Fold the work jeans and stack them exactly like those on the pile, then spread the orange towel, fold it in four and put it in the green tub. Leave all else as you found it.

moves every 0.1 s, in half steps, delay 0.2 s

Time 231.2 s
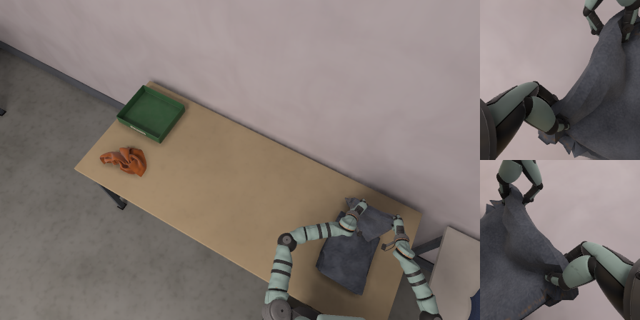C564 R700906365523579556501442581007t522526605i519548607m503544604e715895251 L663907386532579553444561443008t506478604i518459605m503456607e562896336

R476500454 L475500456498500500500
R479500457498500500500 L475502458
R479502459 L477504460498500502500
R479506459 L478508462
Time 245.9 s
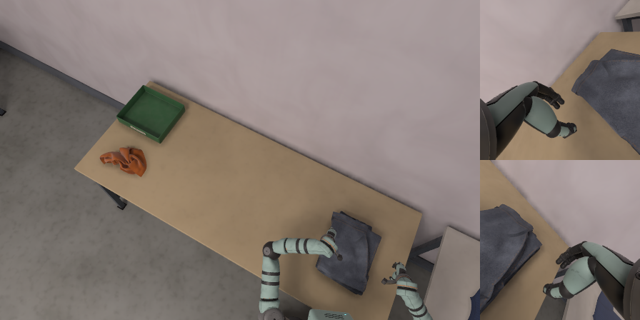C564 R691914307500600500548500588042t513512604i517567605m504567605e714916239 L619914346500600500452500413040t513487605i518434606m504434605e548915330

hold
hold
B504502499
B516506496
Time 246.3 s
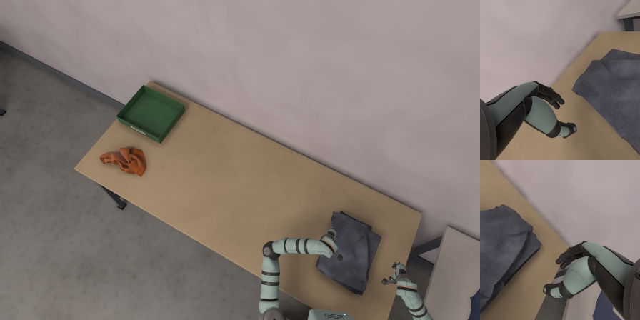C564 R691914306500600500548500588042t513512604i517567605m504567605e714917239 L619914346500600500452500412040t513487605i518434606m504434605e548915330

B529510494
B536512492
B537512492
B530510494
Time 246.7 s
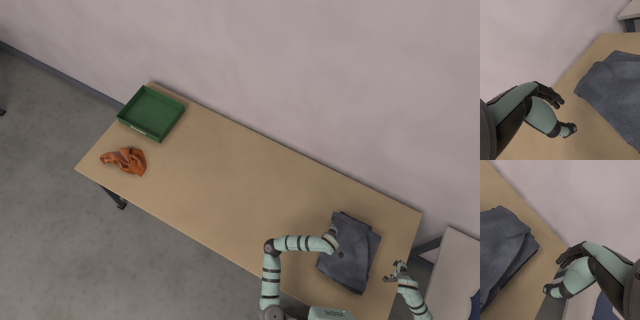C564 R694914313500600501549500587042t513512604i517567605m504567605e716917249 L622914354500600501451501413040t513487605i518434606m504434605e553916342

B515506497
hold
hold
hold
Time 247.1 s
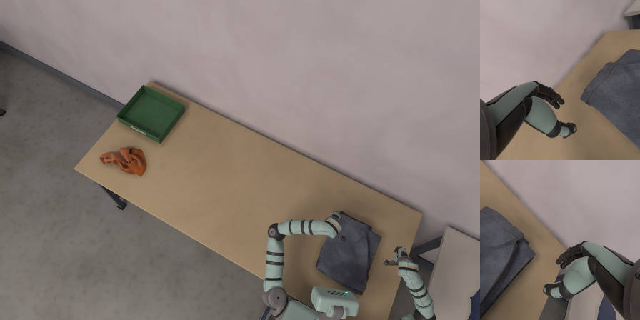C564 R697915325500600500550501586042t513512604i517567605m504567605e718916254 L626915367500600499450500414040t513487605i518434606m504434605e554914350

hold
hold
hold
hold
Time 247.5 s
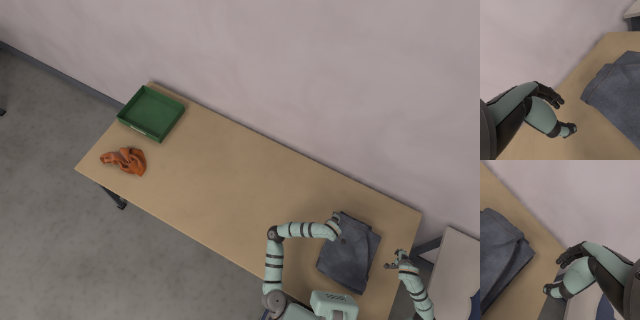C564 R697915323500600500550500586042t513512604i517567605m504567605e718917255 L626915365500600500450500414040t513487605i518434606m504434605e555915350

hold
hold
R499502504502496500500t500499500i500501500m500501500 L497502505502504500500t500501500i500499500m500499500
R498506511504492499500t500493500i500507500m500507500e500520510 L494506511502508498500t500507500i500493500m500494500e493520506
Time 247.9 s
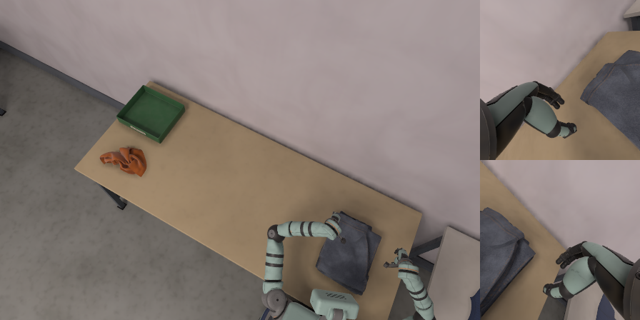C564 R697914323500600500550500586042t513512604i517567605m504567605e718917255 L626914365500600500450500413040t513487605i518434606m504434605e555915350

R498510519506486499500t500488500i500513500m500512500e500526512 L493512518503512495500t500511500i500489500m500489500e491532508
R497514523508480498500t500488500i500512500m500512500 L492516520505518495500e492546510
R495520527507476496500 L493522524507522494500
R496524531509474496500 L492526530507524493500
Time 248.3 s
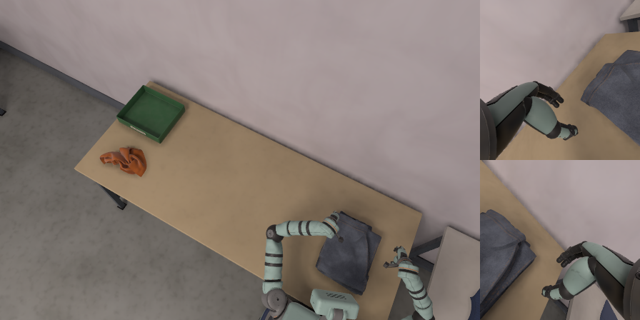C564 R697916326500600504543497590060t513504604i517576606m504576605e718922257 L625917368503600502443503418056t513495605i518426606m504426606e552921352

R497526535512472498500 L494530532507526493500
R497528533512472498500 L496530529509526492500
R496528531509474496500 L498530529509524492500
R498528531509474496500e474566532 L499530527509524492500
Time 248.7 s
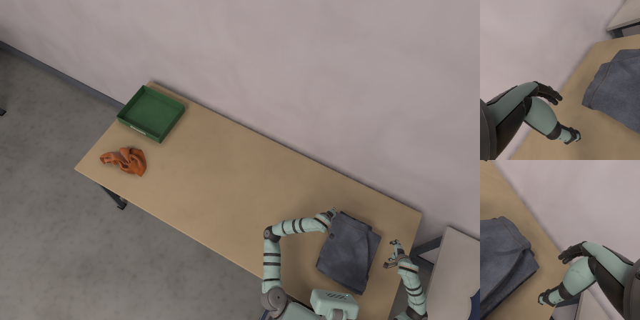C564 R696922334501599511523489597070t513498604i517580605m504581605e716936263 L624923375509599506429511430062t513498605i518423606m504423605e551936353

R498530531512472498500 L501530524509524492500e515564495
R499532533512472498500 L505534524507524494500e519560492
R499532533512474498500 L507534523507526493500
R500532531510474500500 L509534523506526489500
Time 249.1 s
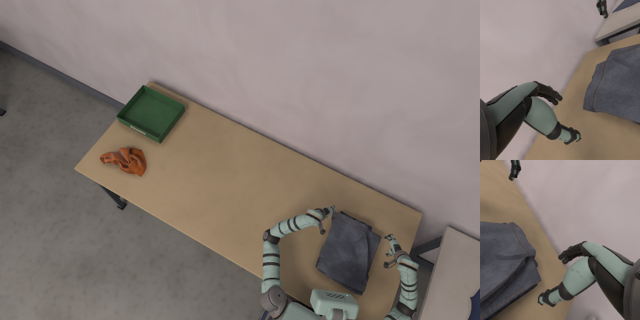C564 R696930342499598519502481598070t513498604i517580605m504581605e711949269 L624931382517598510418519446062t513498605i518423606m504423605e553949352

R500532529511474502500 L509536523504526489500
R500534531513474501500 L511538524504528489500
R500536531513472501500 L515538523504528489500
R502536530511472502500 L517538523504526491500
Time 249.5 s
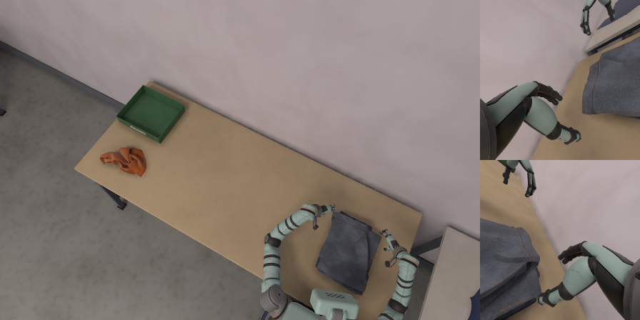C564 R696937350494596526482473595070t513498604i517580605m504581605e706958271 L627939388526596509411527464062t513498605i518423606m504423605e555959350

R501532526509476502500 L516536519504524491500
R500530520509480502500 L513532516504520491500
R499520515509484502500 L510522510503514493500
R498512511506490501500 L507514505501510496500
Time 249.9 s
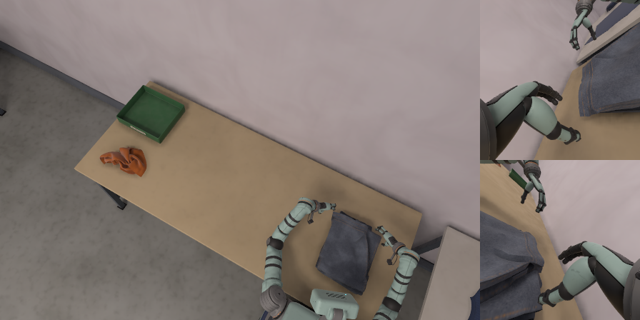C564 R696945357486594532465466587070t513498604i517580605m504581605e702963273 L631948393535594505408535483062t513498605i518423606m504423605e559964348

R499504504502496500500 L502504502502506498500
hold
L500496498
hold
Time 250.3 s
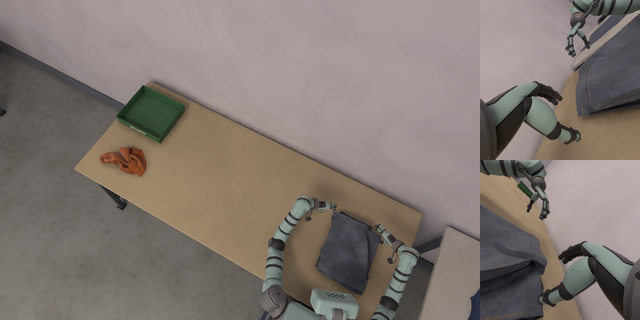C564 R696949360484593533459463583070t513498604i517580605m504581605e701964273 L632951394538593504408538490062t513498605i518423606m504423605e561965347

hold
hold
L497496496
L496496499
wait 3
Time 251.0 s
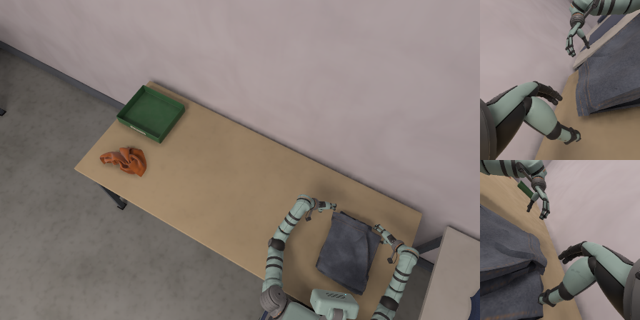C564 R696948359484593533459463583070t513498604i517580605m504581605e701964273 L632951395538593504408538490062t513498605i518423606m504423605e560965347

Le495494503
Le466478511
Le442462518
Le440454516
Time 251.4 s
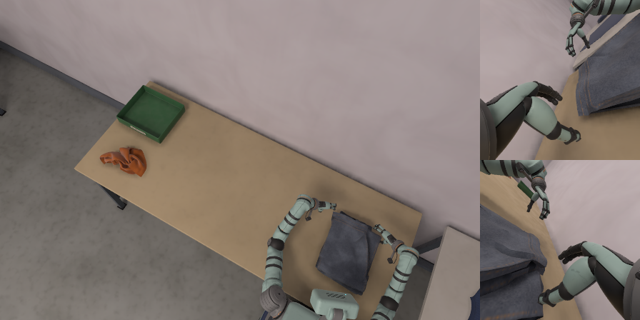C564 R696949360484593533459463583070t513498604i517580605m504581605e701964273 L632951395537593504408537490062t513498605i518423606m504423605e557963349

Le448448513
Le453444510
Le461442508
L498496498e468440504
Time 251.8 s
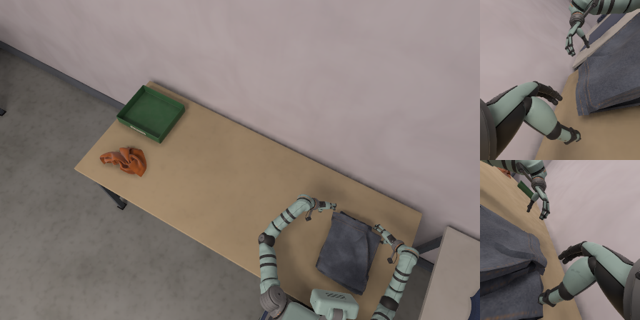C564 R696948360484593533459463583070t513498604i517580605m504581605e701964273 L632951394537593504408537490062t513498605i518423606m504423605e543951352

Le476440503
Le482440500
L498496498e492452500
Le502476500
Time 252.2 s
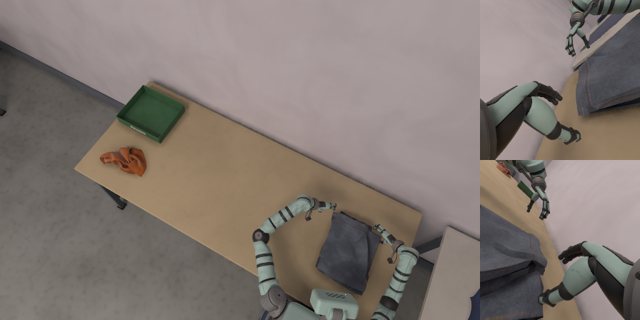C564 R696949360484593533459463583070t513498604i517580605m504581605e701964274 L632951394537593504408537490062t513498605i518423606m504423605e536937352

hold
hold
hold
hold
Re515492493
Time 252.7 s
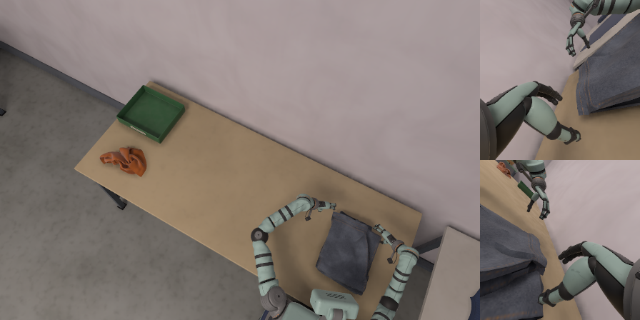C564 R696949360484593533459463583070t513498604i517580605m504581605e701964273 L632951395537593504408538490062t513498605i518423606m504423605e535934352

Re539476473
Re552462463
Re549452461
Re544448464
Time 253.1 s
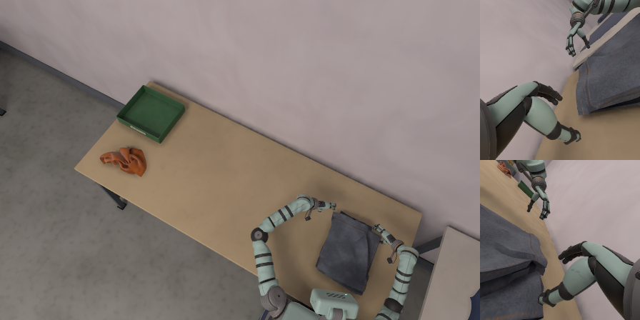C564 R696948360484593533459463583070t513498604i517580605m504581605e708959268 L632951395538593504408538490062t513498605i518423606m504423605e535934352

Re536442468
Re531440471
Re524438477
Re516440480
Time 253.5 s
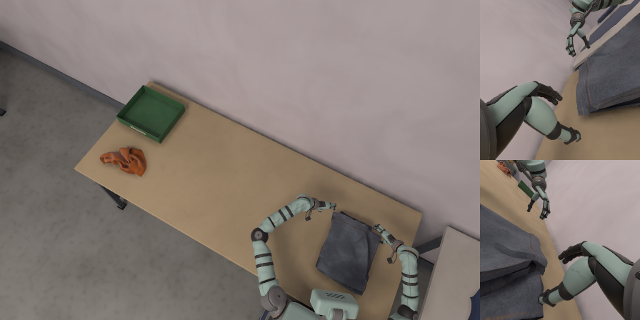C564 R696948360484593533459463583070t513498604i517580605m504581605e717946260 L632951395538593504408538490062t513498605i518423606m504423605e535934352

Re509442486
Re503464493
hold
hold
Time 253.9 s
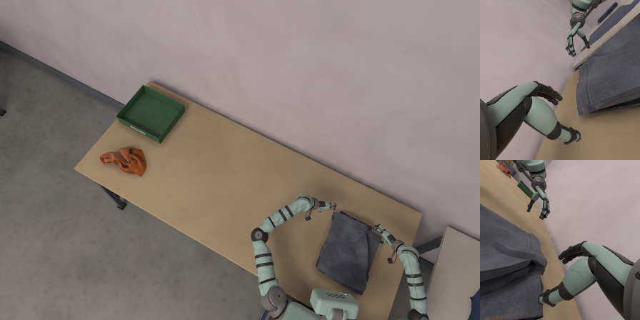C564 R696948359484593534459463583070t513498604i517580605m504581605e721934255 L632951394537593504408538490062t513498605i518423606m504423605e535934352

hold
hold
R490498502t500499500i500501500m500501500 L505500495t500504500i500496500m500496500
R481498508 L513504491
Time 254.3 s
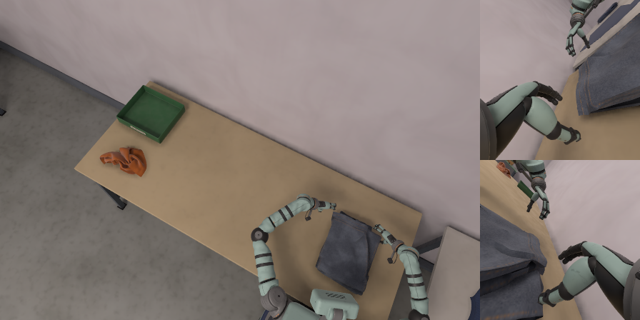C564 R696948360484593533459463583070t513498604i517580605m504581605e721934255 L632951395537593504408538490062t513498605i518423606m504423605e535934352

R472502514 L520512490
R467506519 L528518488500498500500
R462512522 L532524487
R462516522500498500500 L530528488
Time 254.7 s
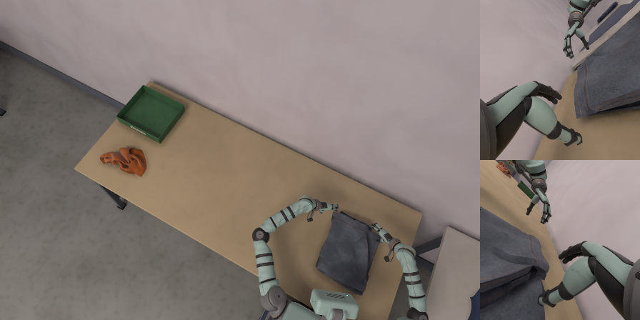C564 R691950363484593533459463583072t513497604i517581605m504581605e719935259 L637954393537593504408538490070t513502605i518420606m504419605e538935352

R466522521 L527532490
R471526518 L523534491502500500500
R478528513 L517534492
R484528510 L511532496
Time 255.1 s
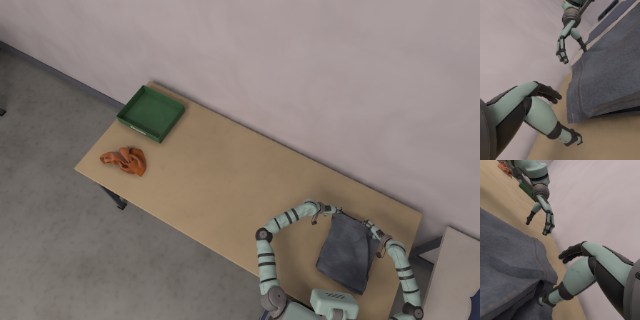C564 R683955368483593533458463583072t513497604i517581605m504581605e715937264 L643962391537593504408538490070t513502605i518420606m504419605e542939353

R489524506 L505524497
R495518503e493510507 L502516498
R496508499e497504505 L501506496
Re497504505
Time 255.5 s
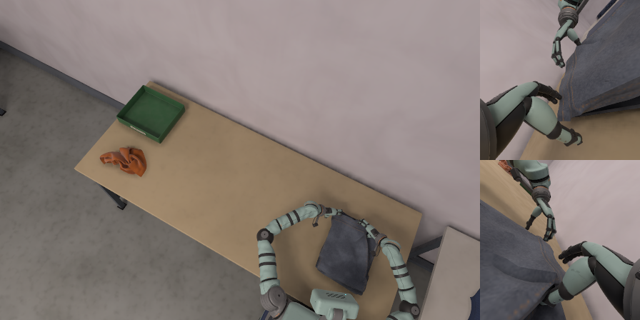C564 R681961370483593533458463583072t513496604i517581605m504581605e714940266 L645968391537593504408538490070t513502605i518420606m504419605e543943353

R500498498
hold
Rt501501501
Rt500506501i500497500m500496500 Lt500496500i500503500m500504500
Rt500506500i500495500m500495500 Lt500495500i500504500m500505500
R497496496502500502500t500504500m500495500 Lt500495500i500504500
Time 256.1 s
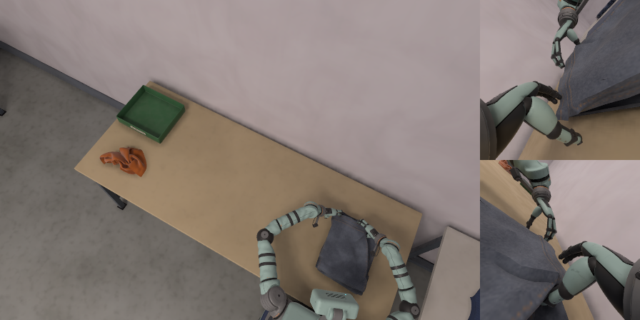C564 R681961370483593533458463583071t513497605i517581605m504581605e714939266 L645969391537593504408538490068t513501605i518420606m504420605e543943353

Rt500504500i500496500m500495500 L499498496t500496500i500504500m500505500
Rt500505500i500495500m500495500 L499498494t499495500i500504500m500505500
R498496498m500495500 Li500504500m500505500
R497494496502502500500t500505500i500495500m500495500 L499496494t500496500i500504500m500505500
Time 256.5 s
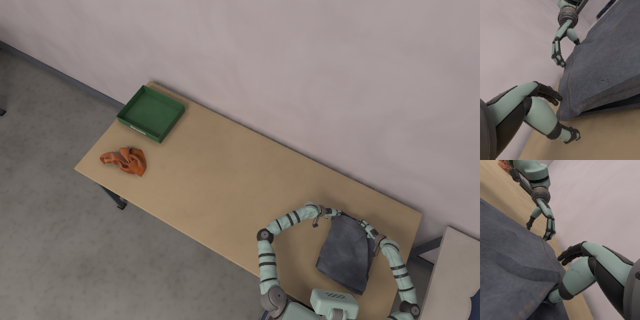C564 R681961370483593534459462583061t513501604i517575605m504574605e714940266 L645969391537593504408538490057t513495605i518425605m504427605e543943353

Rt500506500i500495500m500495500 Lt500496500i500504500m500505500
Ri500495500m500495500 Lt500496500i500504500m500505500
Rt500505500i500495500m500495500 L499496496t500496500i500504500m500505500
Rt500505500i500495500m500495500 Lt500496500i500505500m500505500
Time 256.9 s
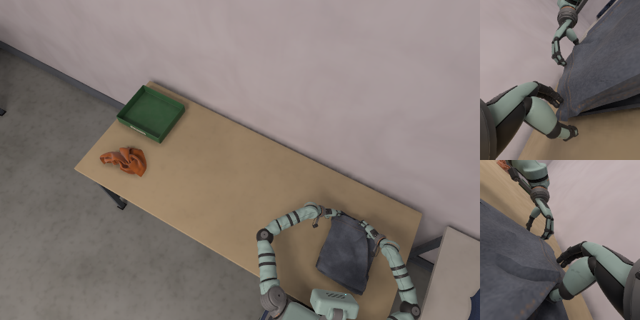C564 R681961370483592534459462583049t512506604i517569605m504568605e715939265 L645969390537593504408538490046t513491605i518430605m504433606e543943353

Rt500505500i500495500m500495500 L499496496500500502500t500496500i500505500m500506500
Rt500505500i500495500m500495500 Lt500496500i500505500m500505500
Rt500505500i500495500m500495500 L500496498t500496500i500505500m500506500
Rt501505500i500495500m500495500 Lt500496500i500506500m500506500
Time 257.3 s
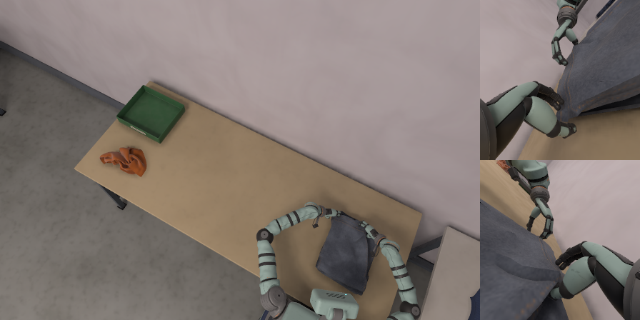C564 R681961370483592534459462583038t512511604i517562605m504562605e715939265 L645969390537593504408537490036t513486605i517436606m504439606e543942353

Rt501505500i500495500m500495500 Lt500496500i500506500m500506500
Rt500505500i501494500m500495500 Lt500495500i500506500m500506500
Rt500505500i501494500m500494500 Lt500495500i500506500m500506500
Rt500505500i500494500m500494500 Lt500495500i500506500m500506500
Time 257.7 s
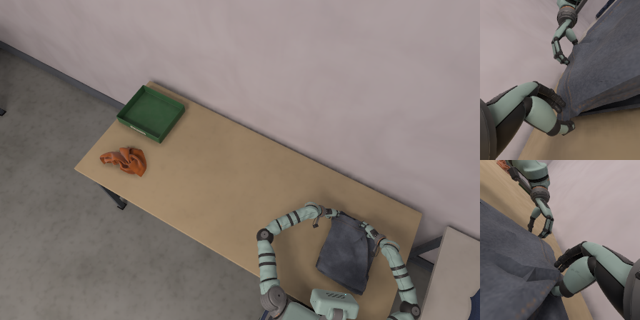C564 R681961370483592534459462583028t513516604i517556606m504556606e715939265 L645969390537593504408537490024t513481605i517443606m504447606e543942353

Rt500505500i500494500m500494500 Lt500495500i500506500m500506500
Rt500505500i500494500m500494500 Lt500495500i500506500m500506500
Rt500506500i500493500m500494500 Lt500494500i500506500m500506500
Rt500506500i500493500m500494500 Lt500494500i500507500m500506500
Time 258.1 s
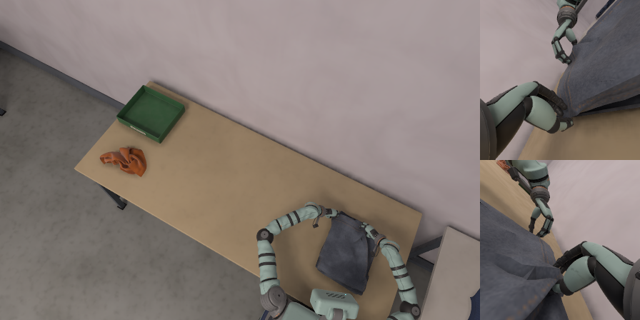C564 R681961370483592534459462583016t512521605i518549606m504549606e715939265 L645969390537593504408537490011t513475605i517450606m504454606e543942353

Rt500506500i500493499m500493499 Lt500494499i500507499m500506499
Rt500507500i500493498m500493499 Lt500494500i500508498m500505499
Rt500507500i500494498m500494499 Lt500495500i500506498
Rt500508499 Lt500495500
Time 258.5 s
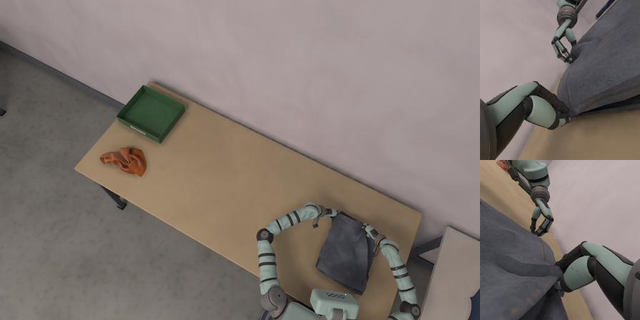C564 R681961370483592534459462583003t512526605i518542605m504542606e715939265 L645969390537593504408537490000t513469604i518458605m504461605e543942353

Lt500493500i500503499
Rt501513496i498494498m500494497 Lt500493499
Rt503524491i497486494m501490495 Lt500491498i500501500
Rt504534483i496479488m502487492 Lt501481494i498510496m500505497
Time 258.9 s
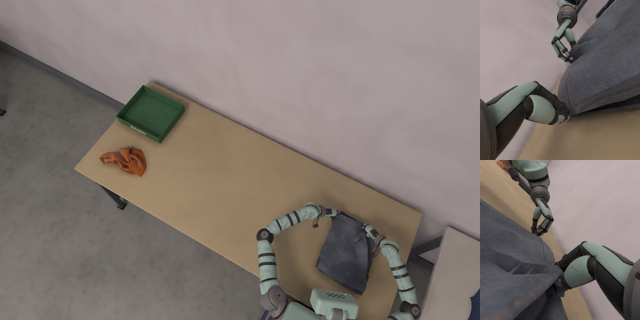C564 R681961370483592534459462583000t512528605i518541605m503541607e715939265 L645969390537593504408537490000t513466606i518458605m504461606e543942353

Lt503471487i497518491m501509494
Rt505534483 Lt504466482i497523488m502512493
Lm502511494
Lm502510494
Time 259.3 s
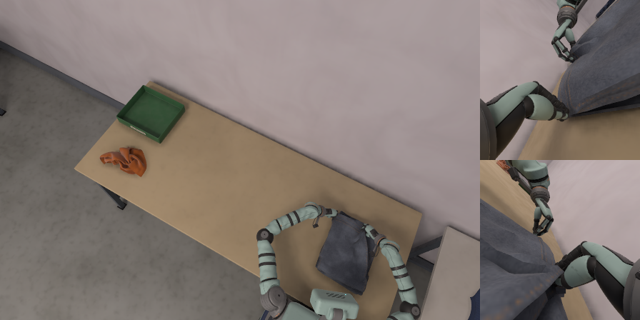C564 R681961370483592534459462583000t512530605i518540605m503539606e715939265 L645969390537593504408537490000t511460604i518459605m503462605e543942353

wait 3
R499496496
R499492496 L499492496
R500488498 L499486496
R502484498 L500480498
R503482495 L502474498
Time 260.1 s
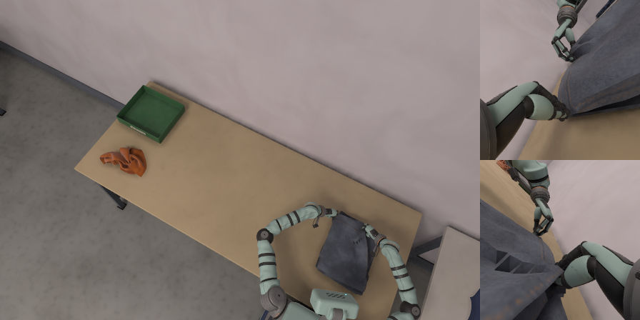C564 R681960370483592534459462583000t512530605i518540605m503539606e715939265 L645968390537593504408537490000t511460604i518461604m503462605e543942353

R505480495 L504472497
R507478496 L504470497e515486501
R509482496 L506474499e515486501
R509486496 L508476498t502503500i500497501m500496500
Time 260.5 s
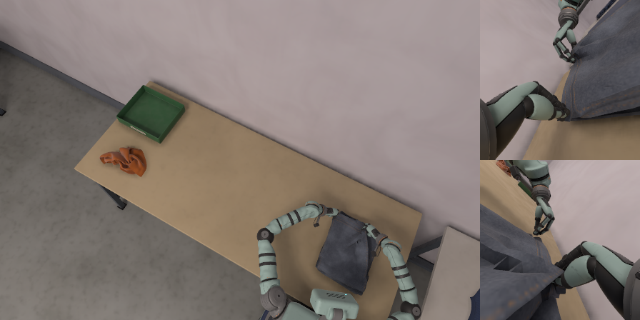C564 R682957370483592534459462583000t512530605i518540605m503539606e715937265 L646963390537593504408537490000t511460604i518461604m503462605e544939353

R516488497 L512482498t501504500i501496501
R520488498 L516480499t500503500
R524490497 L522482498t500500499i500501500m500499500
R526492497 L526484497t500498499i500503500
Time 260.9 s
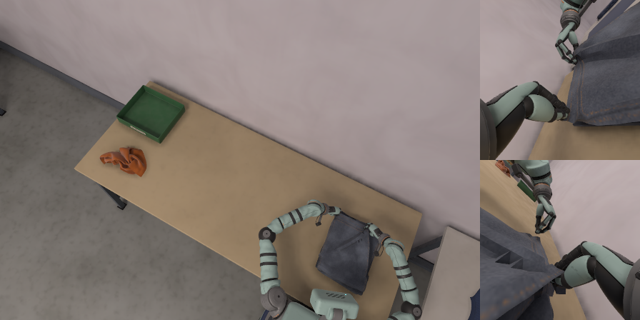C564 R685954370483592534459462583000t512530605i518540605m503539606e715937265 L648959390537593504408537490000t512462604i519457606m503459605e547936353

R526492497 L526486497t500498499m500501500
R524494497 L524490495
R518496496 L518492496t500500499i500501500m500499500
R514496497 L512494498m500499500
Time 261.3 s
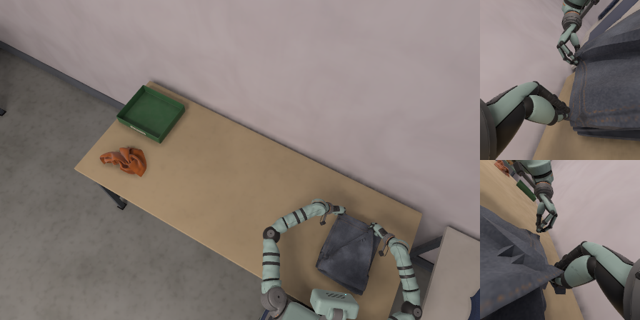C564 R690953370483592534459462583000t512530605i518540605m503539606e715937265 L653956390536593504408537490000t512462604i519458605m503459605e553935353

L506494499
Lt500497499i499502499m500501500
hold
L497498496
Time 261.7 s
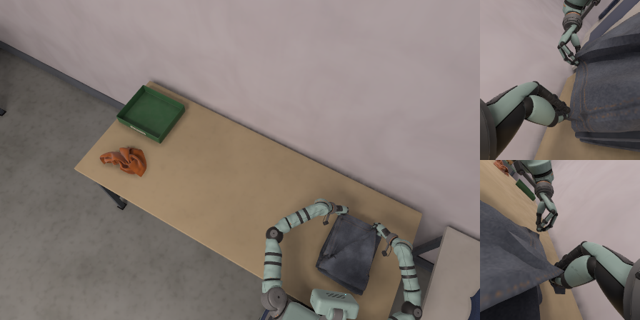C564 R693953370483592534459462583000t512530605i518540605m503539606e715937265 L656955390536593504408537490000t512463603i520458606m503459605e555935353

hold
Li500502500m499500500
R500500498 L497494496t499505501i501497501m500494501
R500502498 L493490497t499517502i501486502m499484502
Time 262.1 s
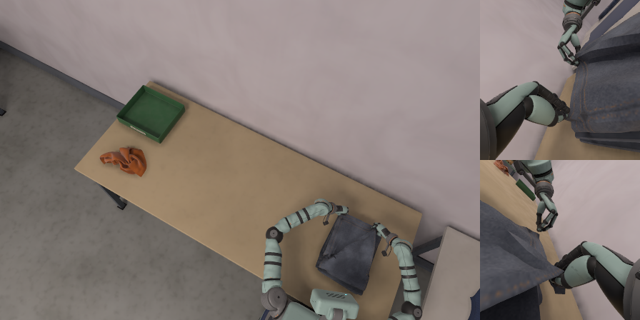C564 R693953370483592534459462583000t512530605i518540605m503539606e715937265 L656956390537593504408537490000t512462603i519457606m503459605e555935353

R500506500 L491484498t500523501i500476501m499477501
R500510500 L489480498t500520500i499481500m501485500
R502514500 L485478499t501512499i499488498m501489498
R502516502 L484476499i499496499m501495499
